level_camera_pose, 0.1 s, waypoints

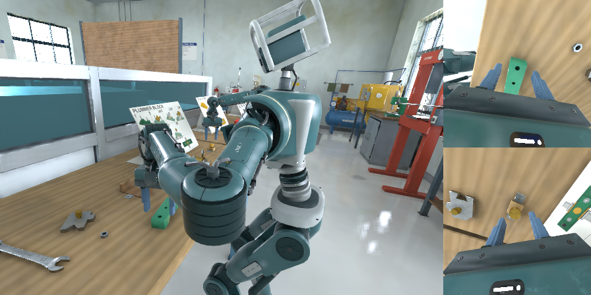R -41 333 1203, -1 100 0, -95 0 -30, 49. L -150 353 504, 1 100 -1, -99 1 14, 63. Base. Camera 412, 2 31 95, 100 -6 0
R490583551499600500405500470049 L462588376501600499401501514063 B500500500

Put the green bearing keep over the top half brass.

L462589377501600499401501514063
